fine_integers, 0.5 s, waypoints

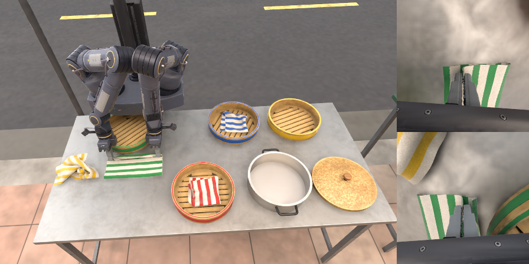R 349 -135 768, 30 -1 -95, -95 1 -30, 2. L 350 92 768, 30 -1 -95, 95 -1 30, 2. Base. Camera 1113 254 1796, -65 3 -76, 7 100 -2
34938,-13492,76787,-20481,20741,-3216,214,34987,9152,76773,20702,20403,3101,241,0,0,0

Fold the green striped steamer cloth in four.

34506,-13488,76159,-20418,20700,-3253,541,34626,9183,76113,20693,20399,3190,0,-13,13,0
